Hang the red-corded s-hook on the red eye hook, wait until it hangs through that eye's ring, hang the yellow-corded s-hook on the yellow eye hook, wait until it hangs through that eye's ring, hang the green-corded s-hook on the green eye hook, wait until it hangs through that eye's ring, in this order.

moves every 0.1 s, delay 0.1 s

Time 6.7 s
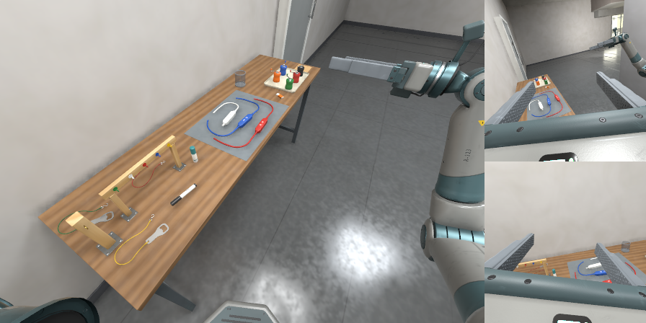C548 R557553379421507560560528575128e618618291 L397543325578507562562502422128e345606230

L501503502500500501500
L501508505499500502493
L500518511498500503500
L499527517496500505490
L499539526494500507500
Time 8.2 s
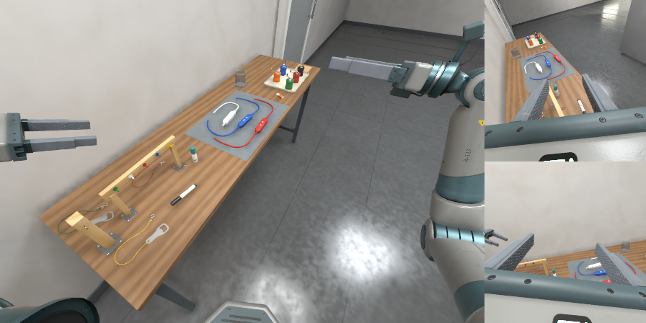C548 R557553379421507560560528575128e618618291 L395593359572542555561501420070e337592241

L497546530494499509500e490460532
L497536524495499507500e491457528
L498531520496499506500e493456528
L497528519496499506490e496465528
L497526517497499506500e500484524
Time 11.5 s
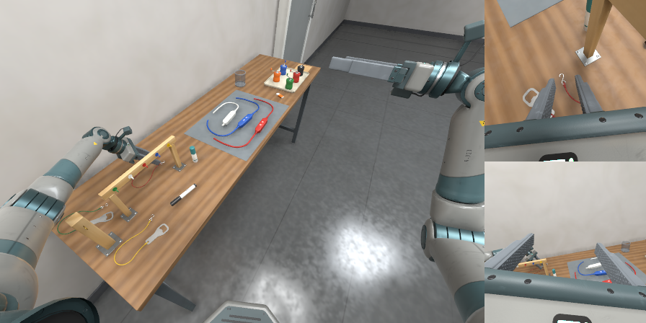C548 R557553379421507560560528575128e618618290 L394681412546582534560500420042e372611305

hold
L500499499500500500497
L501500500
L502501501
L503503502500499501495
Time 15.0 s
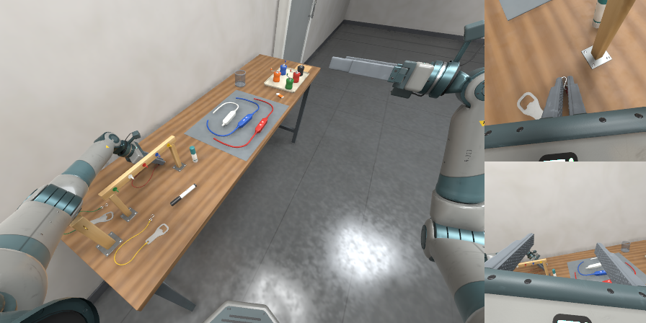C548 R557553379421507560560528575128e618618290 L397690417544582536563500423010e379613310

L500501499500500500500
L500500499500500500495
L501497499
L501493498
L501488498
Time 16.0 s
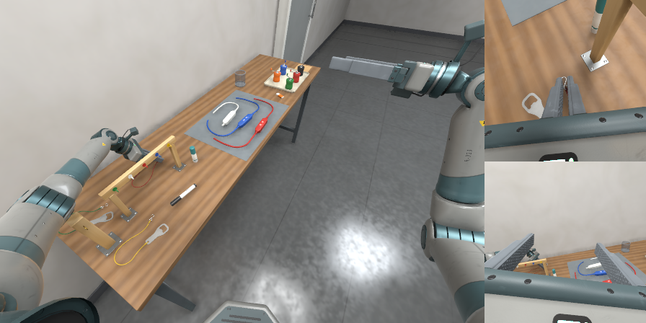C548 R557553379421507560560528575128e618618290 L397684416544582537563501423010e376611308

hold
hold
hold
L499495499
L499492500
L498485501500499501500
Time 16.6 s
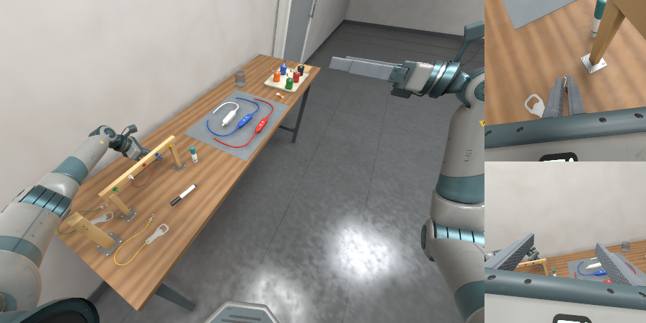C548 R557553379421507560560528575128e618618290 L397681417544582537563500423009e375611308

L497479501501499501500
L495471502501498502500
L493464503502497502500
L491455505502495502500
L490447506503494502500
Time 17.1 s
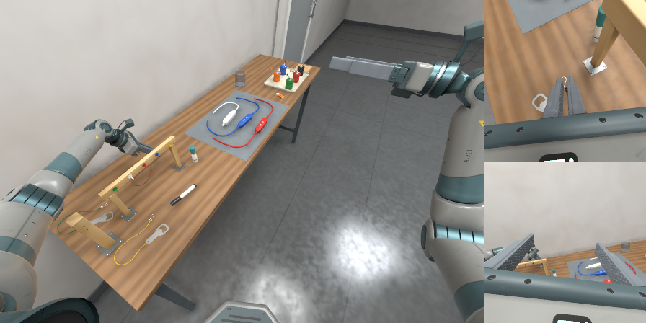C548 R557553379421507560560528575128e618618290 L395673418542582538565502424009e371608307

L488438508504493503500
L488430508504492503500
L486424509505491504500e484475500
L485420509506490504500e485474501
L484417510506489505500e488473503
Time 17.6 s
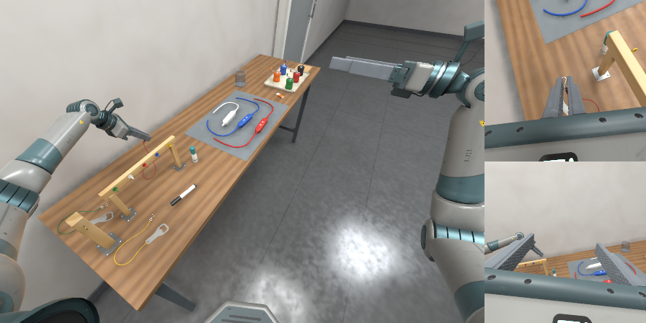C548 R557553379421507560560528575128e618618290 L391650421534582546572509431009e363599305

L484416510507488505500e490472505
L485415509507488504500
L487415509507488504500
L488415507507488504500
L490415506507488504500
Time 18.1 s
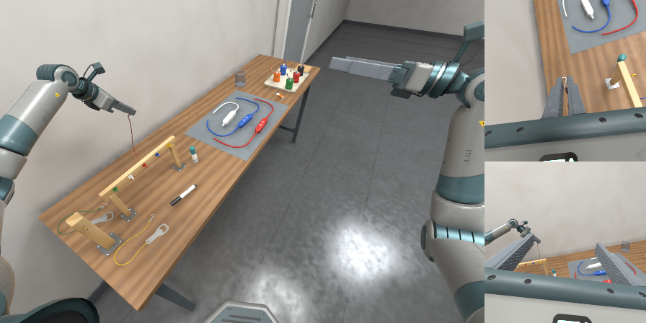C548 R557553379421507560560528575128e618618290 L384618425521579557581519444009e358588305

L492414505508489503500
L494414504508489503500
L495414502507489503500
L497414500507489503500
L499415499507489502500
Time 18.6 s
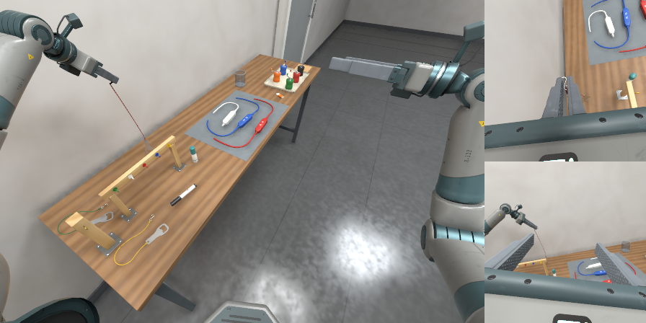C548 R557553379421507560560528575128e618618290 L381585428508574567587527459009e358576310

L502417497507489502500
L507421494507490501500
L513427490507490501500e516472521
L520436485507490501500e516477519
L526444481506490501500e517482518
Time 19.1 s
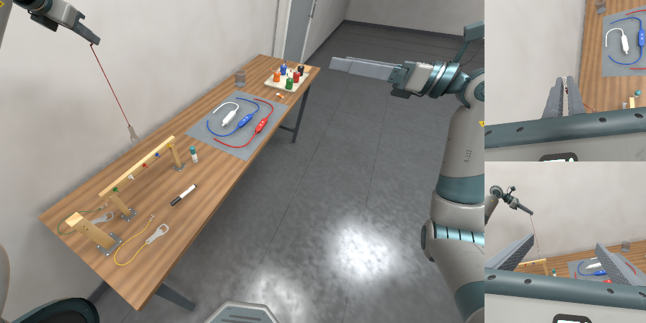C548 R557553379421507560560528575128e618618290 L382553427497567574591532475009e361563317

L532452476506490501500
L539460472506490501500e513482513
Re499501501 L546469466505491500500e506475506
L552478462505491500500e501468501
L557488458504491499500e501466500
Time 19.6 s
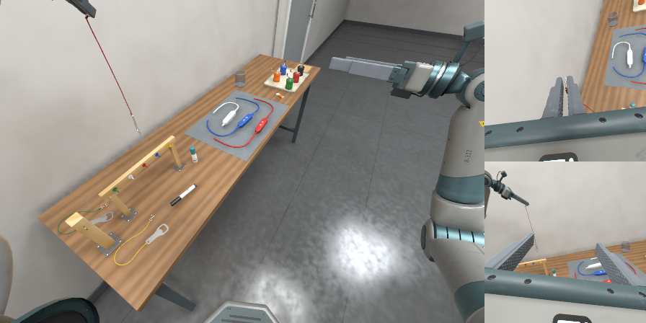C548 R557553379421507560560528575128e618618290 L394535418485561578593535491009e366556322

L560497456504492499500e504464501
L559508457503492499500e506465502
L555516460503492499500e509465503
L548525465503492499500e510467503
L542534468503492498500e512471504
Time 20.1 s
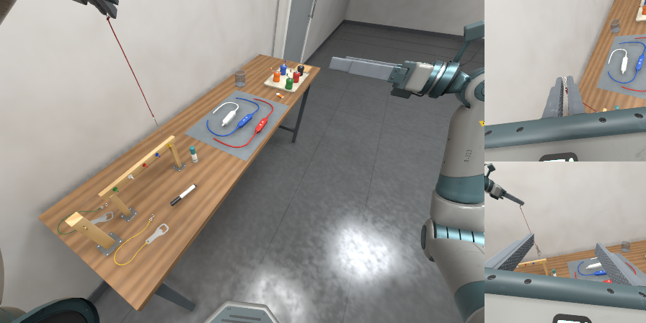C548 R557553379421507560560528575128e618618290 L417534403476555580594535504009e367542322

L534542473502492498500e512474504
L527550478502492498500e512477504
L519558483502492498500e512484505
L513565487502492498500e512488506
L506572489501492498500e512489506
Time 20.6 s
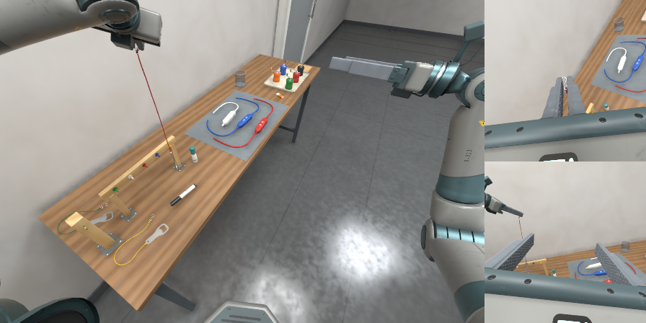C548 R557553379421507560560528575128e618618290 L430550393468552579593532516009e370532323

L499576490501492498500e512489506
L492577488501492498500e512495507
L487577485501492497500e510504508
L484576482501492497500e507520510
L483575479501492497500e504534511
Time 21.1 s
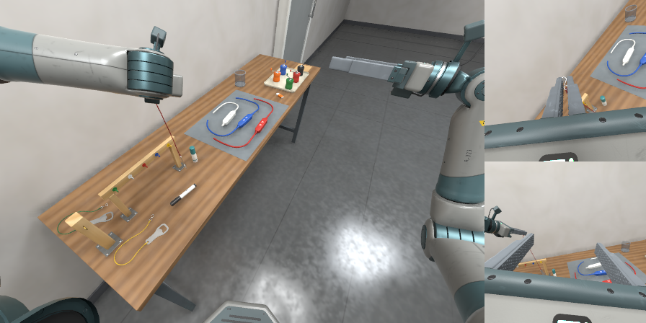C548 R557553379421507560560528575128e618618290 L430580389460551576591530528009e375529325

L482574477502492498500e505544512
L482574475502492498500e505549511
L482573474502492499500e503552509
L482573473501493499500e503552507
Re498499501 L482570475501494499500e503549504
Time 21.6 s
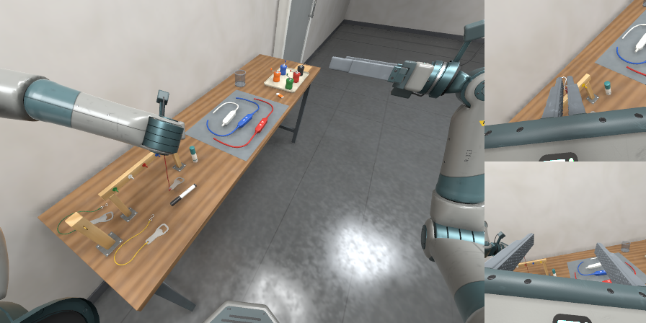C548 R557553379421507560560528575128e618618290 L424609381454550573589526538009e376544329

L482567478501494499500e502547501
L484562482501495499500e503543500
L487557486501496499500e504538500
L490550490
L492543493500498499500
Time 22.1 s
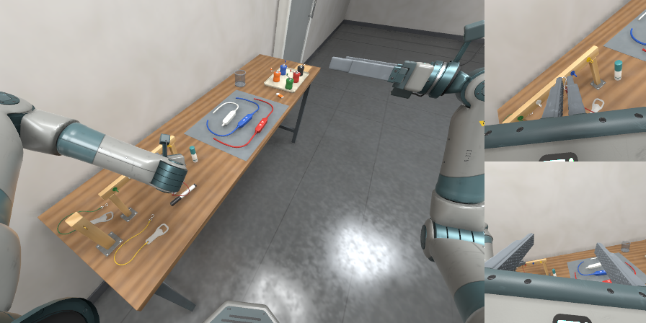C548 R557553379421507560560528575128e618618290 L417636373448550570585525546009e377563330

L493535495
L493527497
L493519498
L494512500
hold
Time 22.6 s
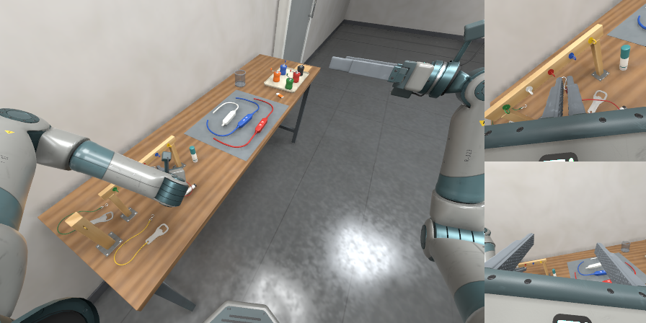C548 R557553379421507560560528575128e618618290 L414650372447550569585524547009e377571329

L498502500
hold
hold
hold
hold
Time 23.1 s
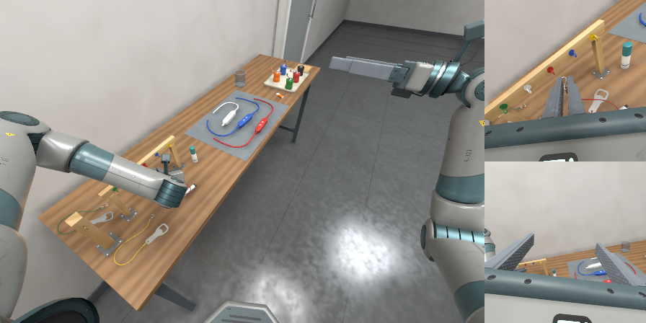C548 R557553379421507560560528575128e618618290 L413651372448550569585524547009e377572329

hold
L499500499
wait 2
L498497501
L496495504
L493492507
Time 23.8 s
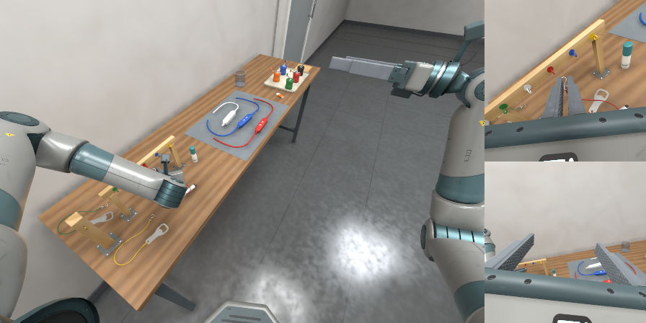C548 R557553379421507560560528575128e618618290 L413652372448550569585524547009e377572329

L491491508
L490491507e493489497
L490493505e494491497
L492495502e495494497
L493497499e496497497
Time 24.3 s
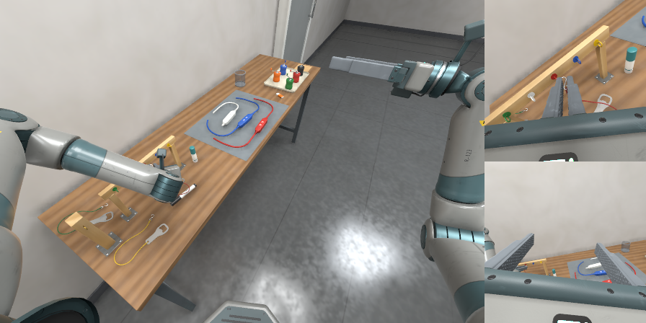C548 R557553379421507560560528575128e618618290 L410649375448550569585524547009e374568327

L494499497e497497498
L495500496e498500498
L497501495
L498502494501499500500
L499502494502498501500
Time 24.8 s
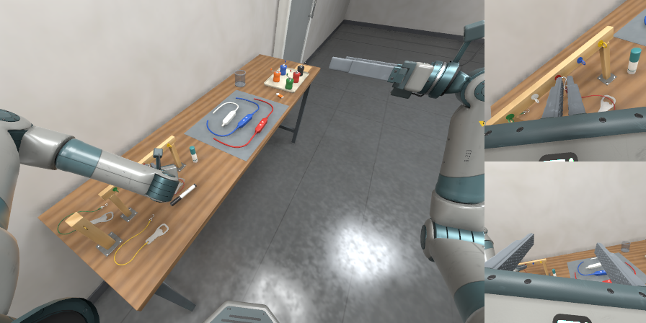C548 R557553379421507560560528575128e618618290 L407649375448550569585524547009e372568326

L500502495504497502500e512506508
L501502496504496504500
L502501497505496504500
hold
hold
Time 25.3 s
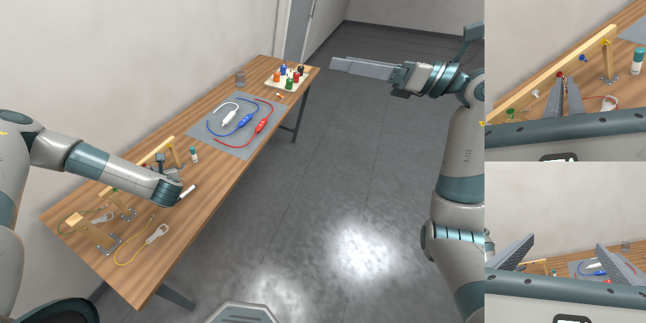C548 R557554379421507560560528575128e618618290 L407650373444546569582524551009e376571328

hold
hold
hold
hold
L500499499
L500499499500500500514
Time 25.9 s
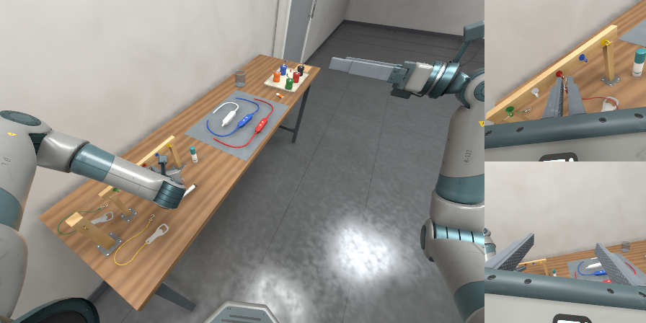C548 R557554379421507560560528575128e618618290 L408650373442544569581524553009e377572329

L500499499500500500511
hold
hold
L500499499500500500512
hold
